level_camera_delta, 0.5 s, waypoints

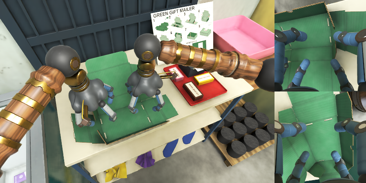R 27 585 411, -1 100 1, -61 0 -79, 94, tips 0 -57 179, 57 0 179, 0 57 179, -58 0 179. L -147 558 341, 15 99 7, -56 15 -82, 90, tips 0 55 179, 54 0 179, 0 -55 179, -55 0 179. Base. Camera 1530, 0 78 62, 100 0 0

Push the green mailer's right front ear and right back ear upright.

R583511535499558499501t500501501i499500500m499500500r500500500 L556578530490477516499t500500500i500500500m500500500r500500500 B500500500
